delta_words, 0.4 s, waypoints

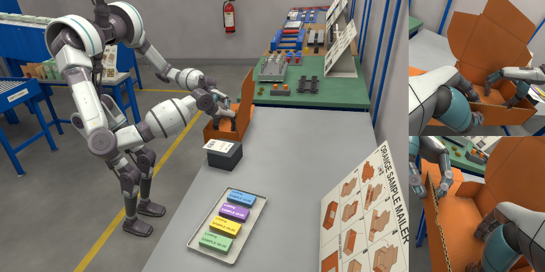R 29 742 1259, 0 100 0, 90 -1 43, 55, tips 21 21 153, 30 96 155, 6 96 154. L -7 713 1415, -29 50 -82, -94 1 34, 7, tips 22 -49 152, 30 -77 153, 6 -76 154. Base. Camera 1565, -5 51 86, 99 10 0

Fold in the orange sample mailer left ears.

R left 1 down 12 tipaway 0 open 1t502500500i500500499m500501501 L right 14 away 28 tipaway 5 tipright 1 open 9t499507499i500493500m500494500 B500500500
